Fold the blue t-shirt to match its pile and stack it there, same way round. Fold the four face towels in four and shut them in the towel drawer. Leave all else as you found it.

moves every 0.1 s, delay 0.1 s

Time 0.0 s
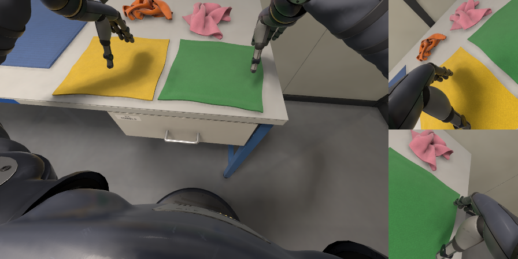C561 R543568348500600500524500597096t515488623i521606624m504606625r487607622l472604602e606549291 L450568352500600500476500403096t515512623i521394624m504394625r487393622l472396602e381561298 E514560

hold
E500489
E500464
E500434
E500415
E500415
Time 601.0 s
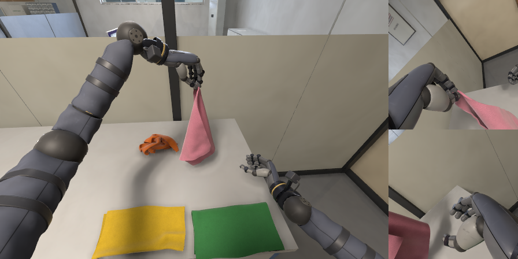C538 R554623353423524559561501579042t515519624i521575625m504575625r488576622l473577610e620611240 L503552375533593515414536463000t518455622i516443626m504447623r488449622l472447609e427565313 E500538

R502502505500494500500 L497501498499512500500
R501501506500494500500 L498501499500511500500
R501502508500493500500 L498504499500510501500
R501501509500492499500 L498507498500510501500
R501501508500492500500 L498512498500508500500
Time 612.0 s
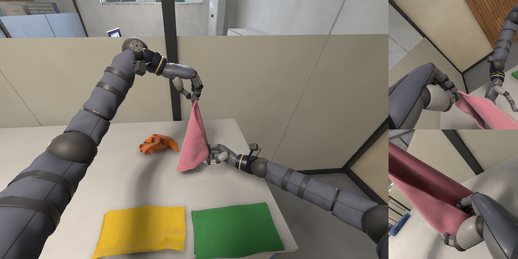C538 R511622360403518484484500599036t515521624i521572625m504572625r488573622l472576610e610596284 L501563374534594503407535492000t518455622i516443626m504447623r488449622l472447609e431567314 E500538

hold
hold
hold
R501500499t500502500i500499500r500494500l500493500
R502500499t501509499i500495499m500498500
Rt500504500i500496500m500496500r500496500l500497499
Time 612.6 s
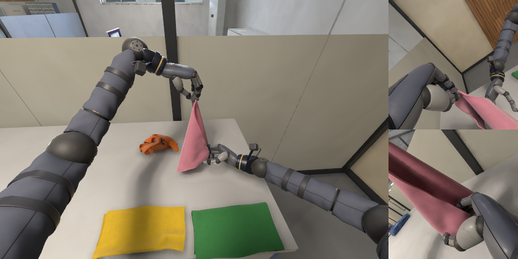C538 R511622360403518484484500599036t515521624i521572625m504572625r488572622l472574610e610596284 L501563374534594503407535492000t518455622i516443626m504447623r488449622l472447610e431567314 E500538

R501500499t500504500i500497500m500499500r500497500l500498500
R502500499t501512497i500493499m500496499r500497500l500497500
Rt500503500i500495500m500496500r500496500l500496500
R502500499t499501501
R502500499t499498502i500498501m500496501r500497500l500497500
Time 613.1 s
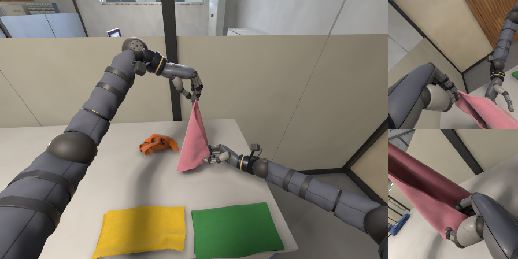C538 R512622360403518484484500599017t516533623i521563625m504567625r488565622l472567609e611596284 L501563374534594503407535492000t518455622i516443626m504447623r488449622l472447610e431567314 E500538

Rt499501500m500496500
Rt500503500i500498500m500499500r500496500l500496500
Rt501509497i500495498m500498499r500499500l500499500
Rt500502500i500497500m500497500r500498500l500498500
Rt500502500i500498500m500499500r500496500l500496500
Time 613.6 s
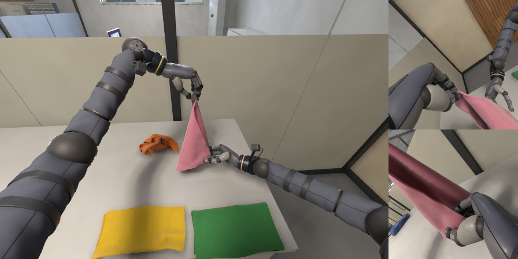C538 R513622360403517484484500599012t515534624i521560625m504563625r488561622l472562609e611596283 L501563374534594503407535492000t518455622i516443626m504447623r488449622l472447610e431567314 E500538

Rt501509497i500494498m500497499
Rt500499500i500499500m500499500
Rt501507498i500496499m500497500r500497500l501497500
Rt501514495i499492497m500496499
Rt502519492i499489496m500494498
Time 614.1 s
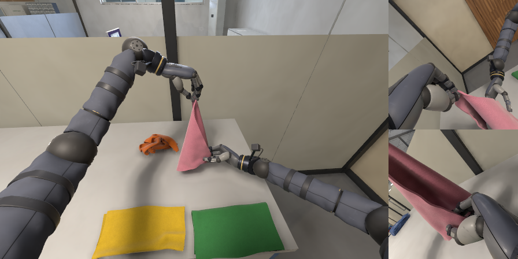C538 R513622360403518484484500599004t516538623i521556625m504560625r488556622l472558609e611596284 L501563374534594503407535492000t518455622i516443626m504447623r488449622l472447610e431567314 E500538

Rt502519492i499488496m500495498r500498500l500499500
Rt503521490i499486495m500495498l500499500
Rt503524489i499484494m500495498r500498500l500498500
Rt503525488i499483493m500494498
Rt504526488r500498500l500498500
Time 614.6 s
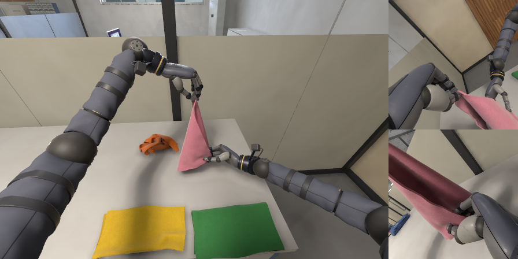C538 R513622360403517484484500599000t515541622i520556625m504555624r488553622l473555609e611596284 L501563374534594503407535492000t518455622i516443626m504447623r488449622l472447609e431567314 E500538

Rt504526487i500482493m501494498l500498500
hold
Rt505526487r500499500
Ri503481492m500493497
hold
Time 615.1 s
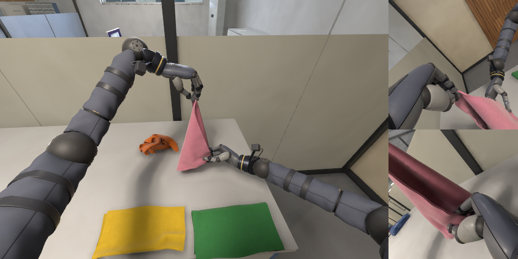C538 R513622360403517484484500599000t514542622i517556625m504555624r488551622l473553609e611596283 L501563374534594503407535492000t518455622i516443626m504447623r488449622l472447610e431567314 E500538

Rt503526487r500499500l500499500
Rt502525487i492484493m501494497
Ri491485494r500499500l500499500
hold
hold
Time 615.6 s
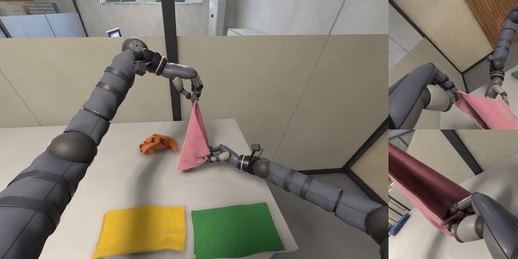C538 R513622360403517484484500599000t517544622i528553625m504553624r488550622l472552609e611596284 L501563374534594503407535492000t518455622i516443626m504447623r488449622l472447609e431567314 E500538

Ri492483492m501494497r500499500l500499500
hold
hold
hold
hold
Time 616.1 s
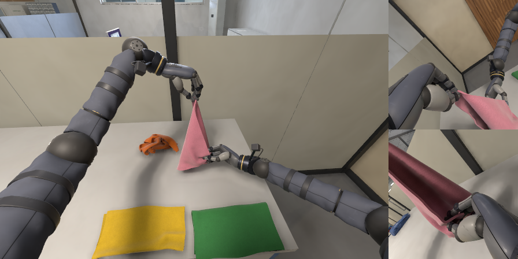C538 R513622360403517484484500599000t516545622i527554626m505553624r488549622l472551609e611596284 L501563374534594503407535492000t518455622i516443626m504447623r488449622l472447609e431567314 E500538

hold
hold
hold
hold
hold
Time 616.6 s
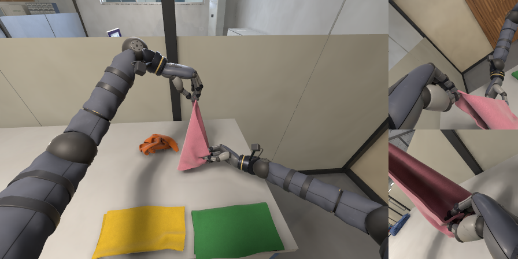C538 R513622360403517484484500599000t516545622i527554626m505553624r488549622l472551609e611596284 L501563374534594503407535492000t518455622i516443626m504447623r488449622l472447609e431567314 E500538

hold
hold
hold
hold
R500500500500502500500
R500500500500505500500
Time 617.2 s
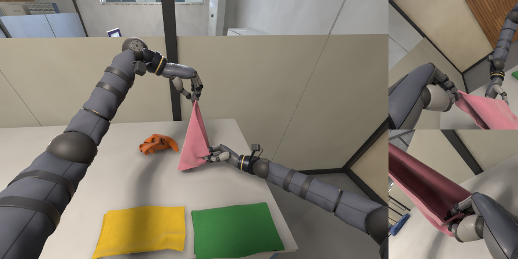C538 R513622360403517484484500599000t516545622i527554626m505553624r488549622l472551609e611596283 L501563374534594503407535492000t518455622i516443626m504447623r488449622l472447610e431567314 E500538

R501499499500507500500 L499499501500499500500
R502498499500510500500 L499498501500498500500
R502498500500513500500 L499497501500497500500
R503497500500514499500 L499497500500497500500
R504496499500515499500 L499498500499496500500
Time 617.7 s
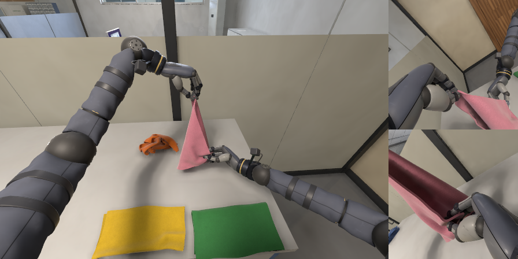C538 R513622361402518502502501600000t516545622i527554626m505553624r488549622l472551609e613599279 L500562374534594504407534488000t518455622i516443626m504447623r488449622l472447609e430567314 E500538

R505495499500516498500 L499498500499495500500
R507494500500516498500 L499497500499494499500
R508493500500515498500 L498497500500493499500e489502497
R508493499499515497500e498511489 L497498499500492500500
R510491499499515496500e498508492 L497497499499492500500
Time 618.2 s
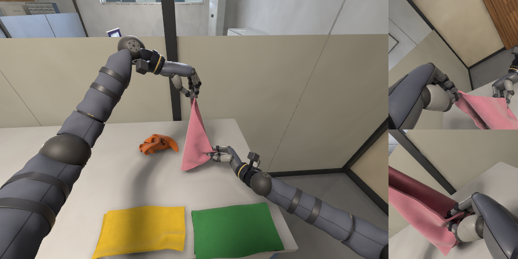C538 R518619362407522531531500595000t516545622i527554626m505553624r488549622l472551609e613605271 L499561374534594507409535478000t518455622i516443626m504447623r488449622l472447609e427568313 E500538

R512491499499514494500e501502497 L497497499498491500500
R514490500499513492500e502496502 L498497498498491500500
R515489500499512491500e503493505 L498498497498490500500
R516487500498511490500e504490507 L497498497499490500500
R518485501497510489500e506485509 L498499497498489500500
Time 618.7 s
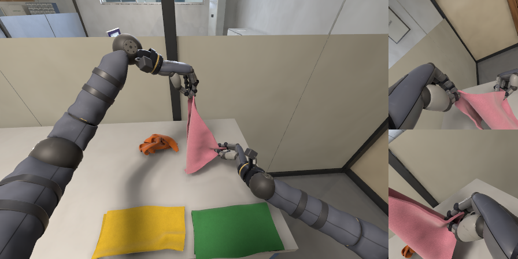C538 R526614362422535552554496584000t516545622i527554626m505553624r488549622l472551609e614605270 L498559374532594510415534461000t518455622i516443626m504447623r488449622l472447609e422569312 E500538

R521484501496507488500 L498499496497487499500
R523484502495502487500 L500500495497485499500
R524483503495498487500 L501501495497485499500
R523482503495495487500 L501502494497486499500
R523483504495492487500 L502502494497486499500
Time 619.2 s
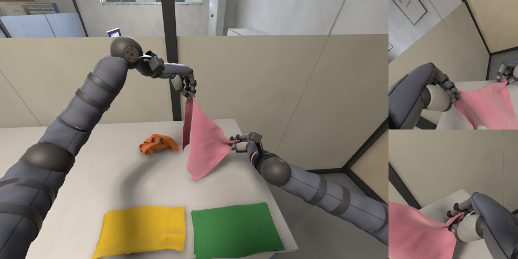C538 R538606363436556552557489581000t516545622i527554626m505554624r488549622l472551609e620594273 L498560371531594513428532438000t518455622i516443625m504447623r488449622l472447610e418571310 E500538

R521484504496490488500 L502503494497486498500
R520484503497490488500 L502504493497487498500
R519484503497490488500 L501505493497486498500
R518484503497490489500 L501505493497485498500
R516484502498491489500 L502505493497485498500
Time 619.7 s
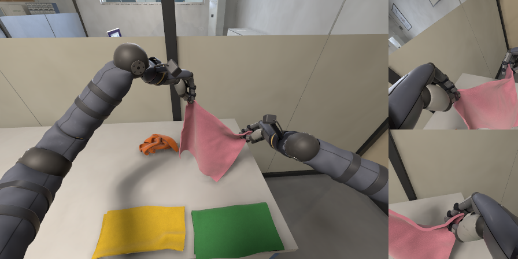C538 R550598365443573537538484591000t516545622i527554626m505554624r488549622l472551609e628578272 L498562368530594516449531420000t518454622i516443625m504447623r488449622l472447609e416573309 E500538

R514484502499491489500 L503506493497485499500
R513484501499491490500 L503507493498485499500
R513485501500491490500 L502509493498485498500
R512486501500490490500 L502510493498485498500
R511486501500490491500 L502511493498485498500
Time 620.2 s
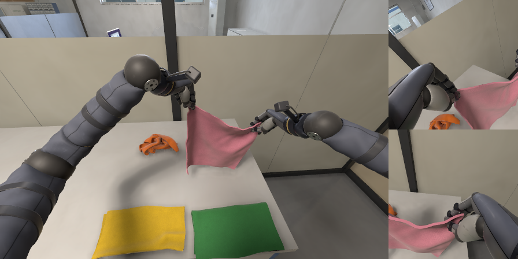C538 R558590365453584527518480596000t516545622i527554626m505554624r488549622l472551609e631569271 L500566364529594521475528407000t518454622i516443625m504447623r488449622l472447610e417575309 E500538

R510486501501490491500e502489499 L503512493498485498500
R509486501502491492500e502488499 L503512494498485499500
R507488500501492493500e501492500 L502511494498487499500
R505491500501493494500 L502510495499489499500
R502493500501494496500 L501508497499492500500
